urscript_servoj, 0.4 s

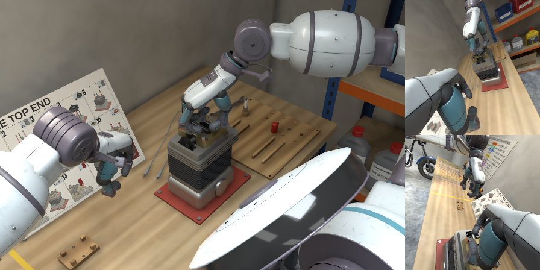R joints 15 110 35 120 127 -56 -24, 594 -287 1063, 1 1 -100, 51 86 1, 7, tips 24 37 134, 26 76 135, 8 54 93. L joints 133 39 -76 119 90 -69 23, 617 -43 1047, 1 0 -100, -49 87 0, 12, tips 24 -35 134, 26 -81 136, 9 -54 93. Torso joints 290. Base. Camera -30 322 1786, 55 -53 -65, -70 -71 -1
servoj([0.2638, 1.9272, 0.6052, 2.0871, 2.2181, -0.9796, -0.4256]) # right
rq_move(240) # right
set_thumb([0.024, 0.037, 0.134]) # right
set_index([0.026, 0.076, 0.135]) # right
set_middle([0.008, 0.054, 0.093]) # right
servoj([2.3235, 0.6813, -1.3197, 2.0751, 1.5785, -1.2104, 0.3948]) # left
rq_move(229) # left
set_thumb([0.024, -0.035, 0.134]) # left
set_index([0.026, -0.081, 0.136]) # left
set_middle([0.009, -0.054, 0.093]) # left
set_torso([0.290])
set_base([0.000, 0.000, 0.0000])

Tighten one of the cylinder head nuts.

servoj([0.2645, 1.9274, 0.6048, 2.0870, 2.2176, -0.9796, -0.4237]) # right
rq_move(247) # right
set_thumb([0.024, 0.040, 0.133]) # right
set_index([0.026, 0.075, 0.135]) # right
set_middle([0.009, 0.054, 0.092]) # right
set_thumb([0.024, -0.034, 0.134]) # left
